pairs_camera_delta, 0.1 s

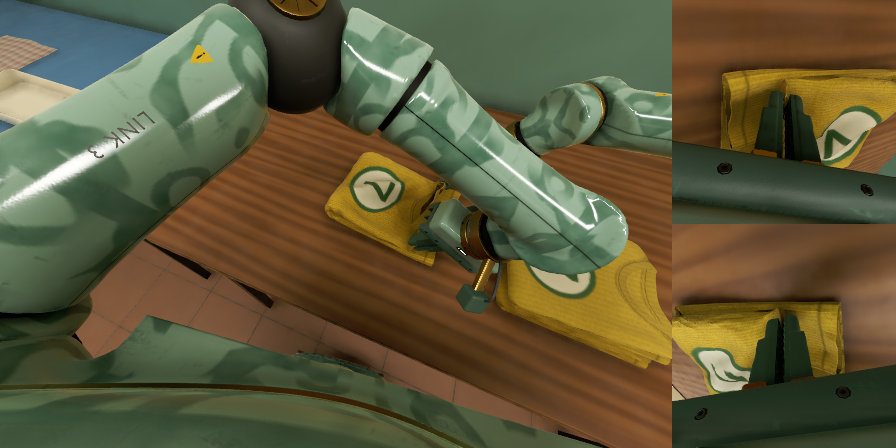R 233 -89 496, -42 27 87, 77 61 18, 3. L 148 33 425, -32 14 94, -78 -61 -18, 4. Base. Head 14 60. Camera 423, 0 -50 -87

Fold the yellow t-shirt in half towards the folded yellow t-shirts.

R: position x=+4 y=+2 z=-1 rotation rx=-1.0 ry=+1.7 rz=-1.1 grip=-1 | L: position x=+4 y=+3 z=-1 rotation rx=-1.5 ry=+1.7 rz=-1.0 grip=-1 | base forward=+0 left=+0 turn_left=+0.0 | head pan=-0.2 tilt=+0.0
